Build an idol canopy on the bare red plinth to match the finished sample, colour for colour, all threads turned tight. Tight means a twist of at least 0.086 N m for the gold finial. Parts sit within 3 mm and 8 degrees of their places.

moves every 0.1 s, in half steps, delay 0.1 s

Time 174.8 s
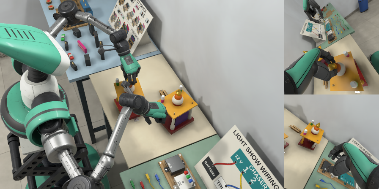C550 R512747422499600499592501539025t514527625i524567625m506567625r490541566l479539559e455729341 L483764491499600499447500585017t518470624i524437625m506438624r490458556l478458551e409718567

hold
Lt498487496i499507498m500505498
Lt499495499i499502500m500502500
Lt500501500i500499500m500499500
Lt500501500i500499500m500499500
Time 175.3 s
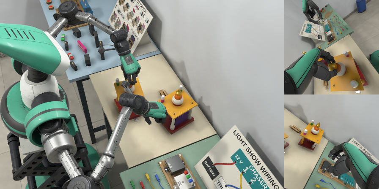C550 R512747422499600499592501539025t514527625i524567625m506567625r490541566l479539559e455729341 L484763491499600500448500585018t517470624i524437625m506437624r490457556l478458551e409718567

Lt500502500i500498500m500498500
Lt500502500i500498500m500497500
Lt499504500i500495500m500495500r500501502l500501501
Lt498505500m500495500l501502503
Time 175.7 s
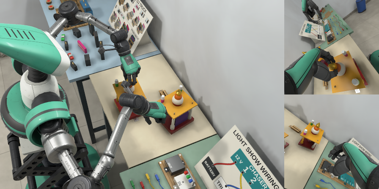C550 R512747422499600499592501539025t514527625i524567625m506567625r490541566l479539559e455729341 L483764491499600500448500586023t518473624i524434626m506435625r490457556l478458551e409718567

Lt498503500r500501505l500502505
Lr500501503l500500504
Lt499500500i499500500r500501506l500501503
Lr500501505l500500502
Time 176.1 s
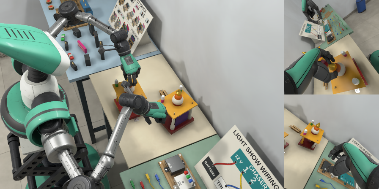C550 R512747422499600499592501539025t514527625i524567625m506567625r490541566l479539559e455729341 L483764491499600500448500586031t516477624i524430625m506430625r490459560l478460555e409718567

Lr500501505
Lr500500502l500500502
Lr500500501
Lr500500501
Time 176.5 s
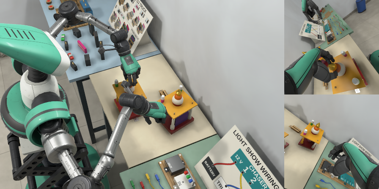C550 R512747422499600499592501539025t514527625i524567625m506567625r490541566l479539559e455729341 L483764491499600500448500586031t515477624i523430625m506430625r490460565l478461558e409718567

L500496500l501500501
L500482500
L498466499
L497452501500494500500e492476499
L494442506500486500500e483468500
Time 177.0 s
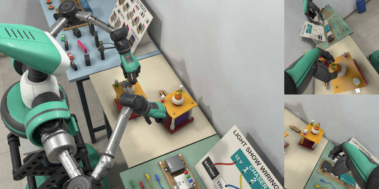C550 R512747422499600499592501539025t514527625i524567625m506567625r490541566l479539559e455729341 L483760491499600500448500586031t515477624i523430625m506430625r490460566l479461559e409717566

L480446514500476500500e468468508
L468460525500470500500
L461468533500468500500
L457476536500466500500
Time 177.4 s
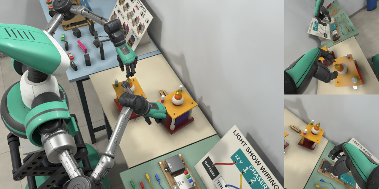C550 R512747422499600499592501539025t514527625i524567625m506567625r490541566l479539559e455729341 L480749494499600499435500576031t515477624i523430625m506430625r490460566l479461559e402711568

L456480535500466500500
L453484536499466502500
L453486536501466503500
L455486537502468501500
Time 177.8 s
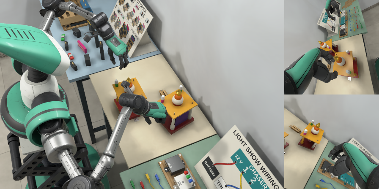C550 R512747422499600499592501539025t514527625i524567625m506567625r490541566l479539559e455729341 L470745502500600499418500557031t515477624i523430625m506430625r490460566l479461559e388710573

L456484535500468500500
L458486534500470500500e447504505
L475492521502482501500
L492496506501494503500
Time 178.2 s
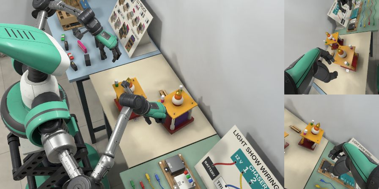C550 R512747422499600499592501539025t514527625i524567625m506567625r490541566l479539559e455729341 L460742510500600499406500535031t515477624i523430625m506430625r490460566l479461559e376712575

hold
hold
hold
hold
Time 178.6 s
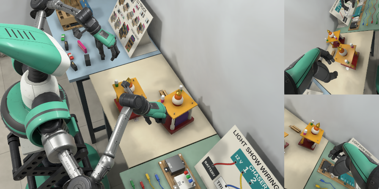C550 R512747422499600499592501539025t514527625i524567625m506567625r490541566l479539559e455729341 L459741511499600499405499532031t515477624i523430625m506430625r490460566l479461559e375712575

hold
L500498500
hold
hold
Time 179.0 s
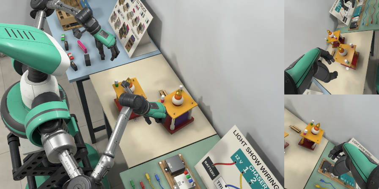C550 R512747422499600499592501539025t514527625i524567625m506567625r490541566l479539559e455729341 L459741511499600499405499532031t515477624i523430625m506430625r490460566l479461559e375712575

hold
hold
hold
hold
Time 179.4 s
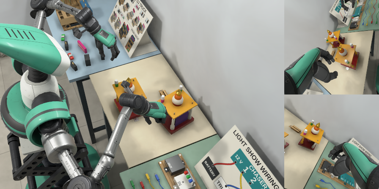C550 R512747422499600499592501539025t514527625i524567625m506567625r490541566l479539559e455729341 L459741511499600499405499532031t515477624i523430625m506430625r490460566l479461559e375712575

done
